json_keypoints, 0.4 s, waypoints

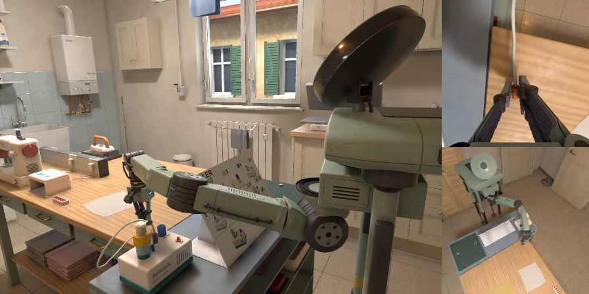R 868 -75 850, 0 -9 -100, 100 4 -1, 14. Base. Camera 175 740 1382, 40 -89 -24, -92 -40 -3
{"arm": {"points": [868.4, -63.8, 969.4, 851.4, -75.4, 850.0, 884.9, -74.2, 849.8]}, "base": [0.0, 0.0, 0.000]}

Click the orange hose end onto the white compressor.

{"arm": {"points": [807.9, -31.5, 1043.8, 828.3, -39.1, 925.4, 846.8, -44.8, 930.6]}, "base": [0.0, -0.2, 0.000]}
